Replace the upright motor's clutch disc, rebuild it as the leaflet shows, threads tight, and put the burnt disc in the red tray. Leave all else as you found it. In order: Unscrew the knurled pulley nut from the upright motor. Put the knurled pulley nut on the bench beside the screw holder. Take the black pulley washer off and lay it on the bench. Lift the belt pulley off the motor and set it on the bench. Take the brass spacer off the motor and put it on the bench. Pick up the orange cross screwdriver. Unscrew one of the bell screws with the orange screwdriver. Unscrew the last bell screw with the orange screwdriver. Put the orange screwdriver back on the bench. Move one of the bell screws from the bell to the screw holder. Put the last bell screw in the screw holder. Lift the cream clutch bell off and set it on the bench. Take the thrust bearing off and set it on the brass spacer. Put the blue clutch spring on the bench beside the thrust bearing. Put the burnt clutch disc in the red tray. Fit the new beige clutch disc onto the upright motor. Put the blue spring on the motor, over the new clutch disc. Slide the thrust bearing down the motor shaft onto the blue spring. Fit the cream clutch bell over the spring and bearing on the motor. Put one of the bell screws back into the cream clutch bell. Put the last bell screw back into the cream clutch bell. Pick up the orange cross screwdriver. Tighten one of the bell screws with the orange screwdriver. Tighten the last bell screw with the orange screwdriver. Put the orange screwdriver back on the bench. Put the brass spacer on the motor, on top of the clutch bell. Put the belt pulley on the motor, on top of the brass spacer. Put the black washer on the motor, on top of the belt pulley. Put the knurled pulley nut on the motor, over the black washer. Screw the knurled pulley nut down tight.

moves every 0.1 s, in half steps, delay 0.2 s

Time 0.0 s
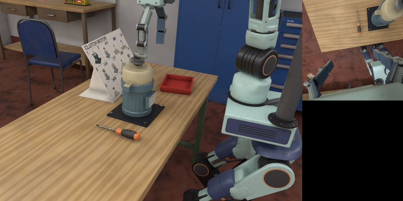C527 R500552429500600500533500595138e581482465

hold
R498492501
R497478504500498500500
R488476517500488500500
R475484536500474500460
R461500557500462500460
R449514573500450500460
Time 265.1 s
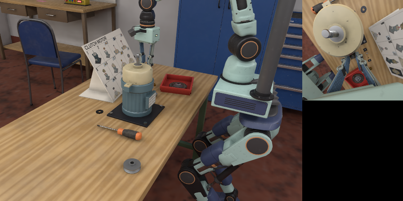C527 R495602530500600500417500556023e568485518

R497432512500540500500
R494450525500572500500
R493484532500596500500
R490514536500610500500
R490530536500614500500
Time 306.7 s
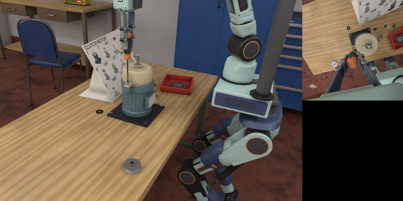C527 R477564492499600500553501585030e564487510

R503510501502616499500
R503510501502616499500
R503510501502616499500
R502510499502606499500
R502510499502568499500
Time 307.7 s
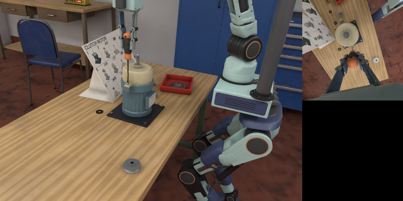C527 R478564492500600501584501446030e564488506

R501488502500454500500
R499492503500412500500
R498498501500392500500
R497500499498388501500
R497500499498386501500
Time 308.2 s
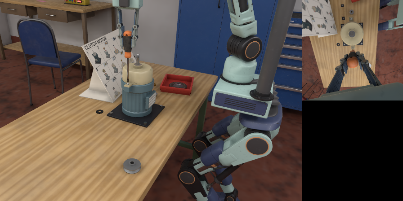C527 R478563493500600501599501488030e564488507

R498500501500386500500
R499500498500386500500
R499500498500386500500
R497500499500388500500
R499500498500386500500
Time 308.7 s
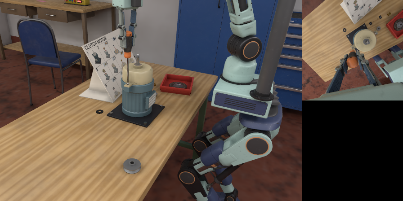C527 R478563492499600500558501581030e564487510

R499500498500386500500
R501498497500386500500
R501500497500384500500
R502500499500386500500
R502500499500386500500e496500502
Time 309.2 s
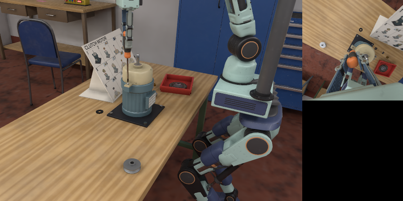C527 R477563492499600499456500590030e563487513

R500500500500388500500
R501500497500386500500
R503498501500386500500
R503498501500384500500
R502500499500386500500
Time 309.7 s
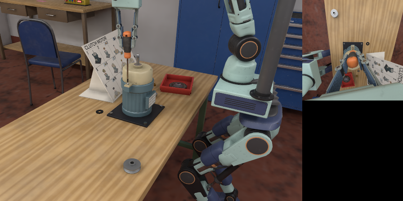C527 R478563492501600499400501504030e562488515

R502500499500386500500
R503500501500396500500
R501510502500434500500
R500520500500486500500
R500516500500544500500
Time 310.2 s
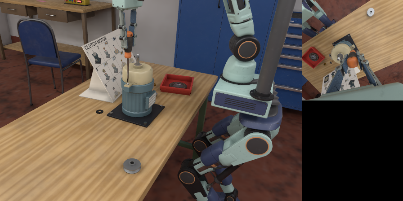C527 R478563492501600501443501418030e561488518

R497516499500588500500
R497516499499610498500
R497516499500616500500
R497516499500616500500
R496516500500618500500
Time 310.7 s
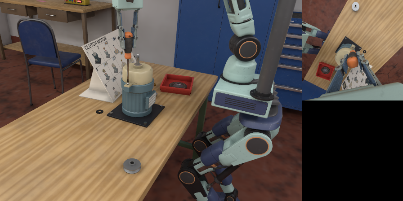C527 R478564492501600500406501466030e561488517

R496516500500618500500
R496516502500616500500
R496516502500616500500
R496516502500618500500
R496516502503618501500
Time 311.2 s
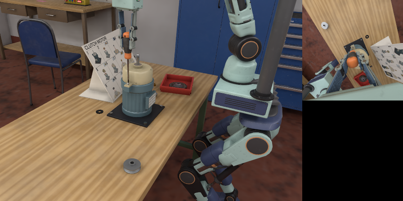C527 R478564492500600499425501566030e562488514

R497516504503616501500
R498516505503618501500
R498516505502618499500
R499516503502618499500
R501516502503616501500
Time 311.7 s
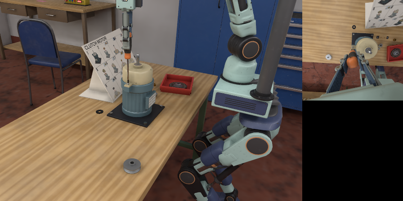C527 R477564492499600499523502597030e563487512

R502516504504616500500
R502516504502618499500
R502516504502618499500
R503516501504616498500e499502480
R500516500503616496500e499504479
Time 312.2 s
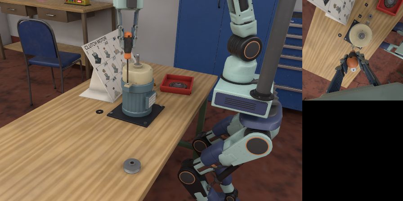C527 R478564493498600499596502526030e564487509

R500516500501608497500
R503516501502568499500
R502516499502526499500
hold
hold
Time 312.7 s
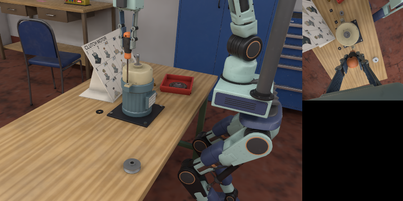C527 R478564493498600501585502447030e565487506

R498500501
R500484500
R501468502
R501462502500494500500
R498476501500454500500
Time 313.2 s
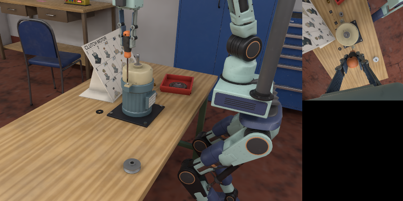C527 R478562492500600501585501447030e565487506

R498492501500412500500
R498500501500392500500
R497500499500386500500
R497500499500386500500
R497500499500384500500
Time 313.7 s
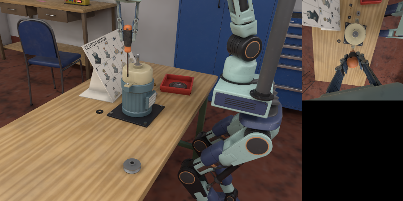C527 R478558493499600501600501509030e565487508

R499500498499386498500
R499500498500386500500
R499500498500386500500
R500500500500386500500
R499500498500386500500
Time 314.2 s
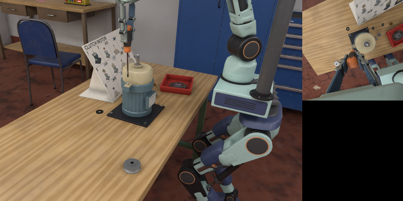C527 R477558492499600500539501592030e564487510

R501500497500388500500
R501500497500386500500
R500500500500386500500
R500500500500386500500
R502500499500386500500
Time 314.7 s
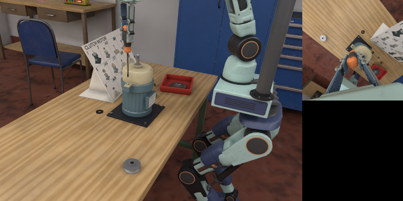C527 R477558492499600499438500578030e563487513

R502500499500386500500
R502500499500386500500
R502498499500386500500
R503498501500388500500e499500503
R503500501500386500500
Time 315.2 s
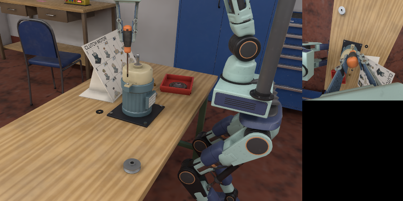C527 R478558492501600499401500483030e562488516

R503500501500394500500
R501500502500434500500
hold
hold
R500498500500500500500
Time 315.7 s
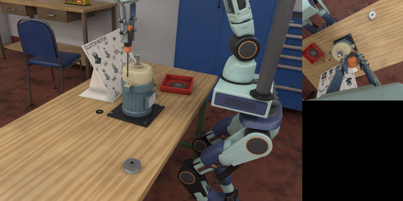C527 R478558492501600500446501416030e561488517

hold
R500504500
R499522498
R499538498499500498500
R500538500
R500528500498508501500
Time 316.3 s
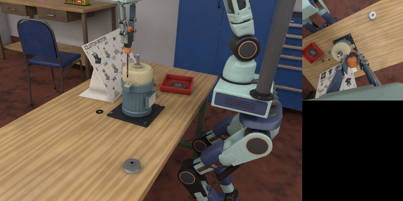C527 R478559492501600500446501416030e561488517

R500516500500546500500
R499510498500588500500
R497510499500610500500
R499510498500614500500
R497510499500614500500
